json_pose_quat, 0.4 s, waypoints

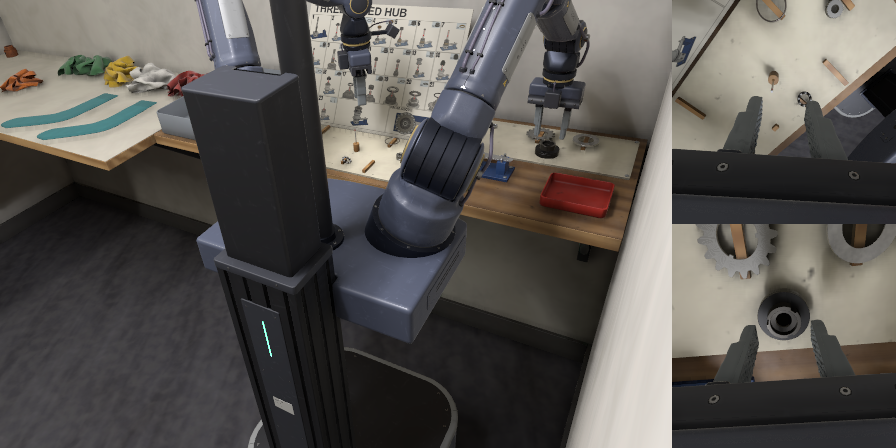R 548 -285 904, 0 0 -100, 0 -100 0, 46. L 392 136 1000, 0 0 -100, -79 -62 0, 37. Base. Camera -661 -476 1501, 67 46 -58, 51 -86 -9
{"right": {"position": [0.548, -0.285, 0.904], "rotation": [0.002, 1.000, 0.001, 0.000], "gripper": 0.046}, "left": {"position": [0.392, 0.136, 1.000], "rotation": [0.000, -0.899, 0.438, -0.002], "gripper": 0.037}, "base": [0.000, 0.000, 0.000]}

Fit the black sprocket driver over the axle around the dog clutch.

{"left": {"position": [0.384, 0.198, 0.978], "rotation": [0.001, -0.878, 0.478, 0.000]}}
